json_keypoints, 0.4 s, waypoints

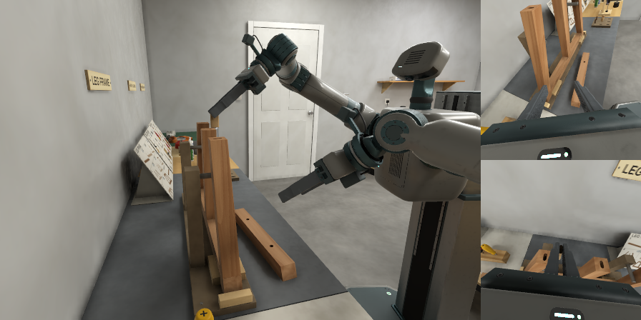R 737 163 457, 74 19 -64, 25 -97 0, 9. L 537 326 280, 56 -52 -64, -71 -70 -6, 68. Base. Camera 664 898 514, 0 -97 -26, -100 0 -1
{"right": {"points": [647.9, 139.3, 533.3, 733.6, 176.4, 456.7, 740.9, 148.6, 456.7]}, "left": {"points": [469.6, 388.3, 356.7, 505.7, 294.7, 277.4, 568.8, 356.6, 282.4]}, "base": [0.0, 0.0, 0.000]}

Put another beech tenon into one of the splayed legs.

{"right": {"points": [640.8, 167.1, 526.2, 727.6, 200.2, 449.6, 732.7, 180.5, 449.6]}, "left": {"points": [469.6, 388.1, 356.8, 505.8, 294.5, 277.4, 568.8, 356.4, 282.5]}}
